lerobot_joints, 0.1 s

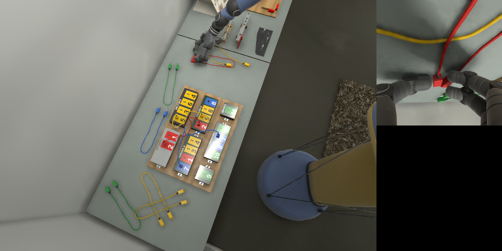R joints 72 67 -119 75 -6 17 6, 803 -648 861, 53 34 -78, -28 93 23, 24, tips 0 -24 159, 15 23 160, -15 22 160. Torso joints 938. Base. Camera 749 168 2005, 6 -32 -95, -100 -5 -5
{"j1.pos": 72.1, "j2.pos": 67.0, "j3.pos": -119.2, "j4.pos": 74.6, "j5.pos": -6.2, "j6.pos": 16.6, "j7.pos": 6.2, "grip.pos": 16, "thumb_x.pos": 0.0, "thumb_y.pos": -23.7, "thumb_z.pos": 158.7, "index_x.pos": 15.2, "index_y.pos": 22.8, "index_z.pos": 160.1, "middle_x.pos": -15.2, "middle_y.pos": 22.4, "middle_z.pos": 159.9, "t1.pos": 938.2, "forward.pos": 0.0, "left.pos": 0.0, "turn_left.pos": 0.0}

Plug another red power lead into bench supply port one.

{"j1.pos": 71.9, "j2.pos": 67.0, "j3.pos": -119.2, "j4.pos": 74.5, "j5.pos": -6.0, "j6.pos": 16.8, "j7.pos": 6.3, "grip.pos": 15, "thumb_x.pos": 0.0, "thumb_y.pos": -22.0, "thumb_z.pos": 158.8, "index_x.pos": 15.2, "index_y.pos": 20.7, "index_z.pos": 160.1, "middle_x.pos": -15.2, "middle_y.pos": 20.5, "middle_z.pos": 160.0, "t1.pos": 938.0, "forward.pos": 0.0, "left.pos": 0.0, "turn_left.pos": 0.0}
